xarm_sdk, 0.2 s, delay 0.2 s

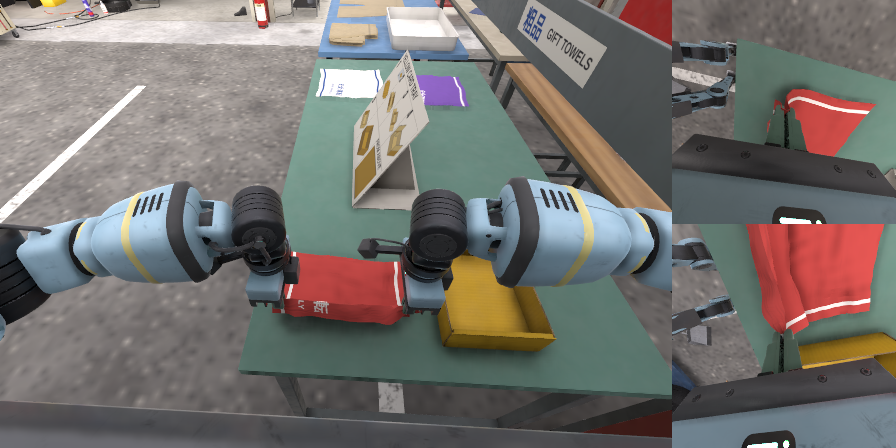R 399 -113 898, -3 0 -100, 100 0 -3, 3. L 403 122 888, -4 0 -100, 100 0 -4, 3. Base. Camera 143 4 1396, 66 3 -75, 5 -100 0
right.set_servo_cartesian([398.9, -113.1, 898.1, -178.3, -0.1, 90.0])
right.set_gripper_position(21)
left.set_servo_cartesian([403.1, 122.0, 887.8, -177.5, -0.2, 90.1])
left.set_gripper_position(20)
base.move(0.0, 0.0, 0.0)

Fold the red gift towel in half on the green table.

right.set_servo_cartesian([357.4, -116.2, 877.3, -174.2, 0.1, 89.9])
right.set_gripper_position(43)
left.set_servo_cartesian([367.3, 124.0, 868.9, -173.9, -0.1, 90.1])
left.set_gripper_position(17)
base.move(-0.1, -0.1, 0.0)
